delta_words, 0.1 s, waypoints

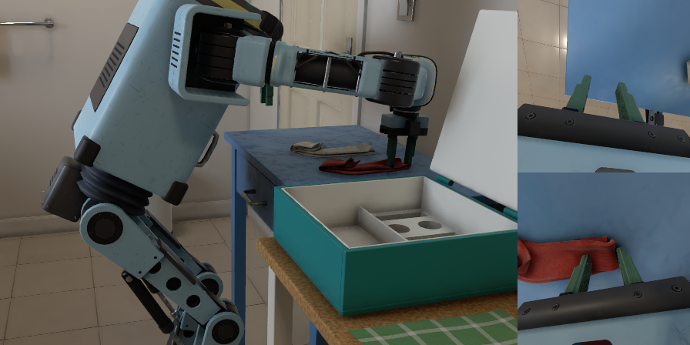R 360 400 1488, -6 100 -2, 93 7 37, 40. L 27 306 1842, -1 100 -1, 29 0 -96, 40. Base. Camera 559, 0 28 96, 100 -1 0

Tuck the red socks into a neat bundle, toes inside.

R left 3 down 2 near 1 tipaway 0 close 1 L right 1 tipaway 0
